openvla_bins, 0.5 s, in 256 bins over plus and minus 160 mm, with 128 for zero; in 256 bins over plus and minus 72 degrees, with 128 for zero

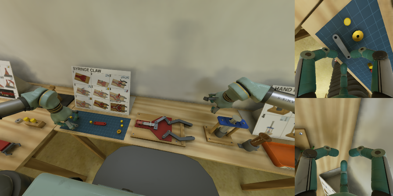R 413 44 610, 16 34 93, 55 -81 20, 29, tips 0 -22 133, 19 11 132, -19 11 133. L -473 165 623, 0 71 70, 28 -68 68, 36, tips 0 26 132, 22 -13 133, -23 -13 133. Base. Camera 582, 0 -71 -71

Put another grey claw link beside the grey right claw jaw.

128 128 128 128 128 128 52 128 128 128 128 128 128 128 128 128 129 139 139 128 128 128 65 128 128 128 128 128 128 128 128 128 128 128 128
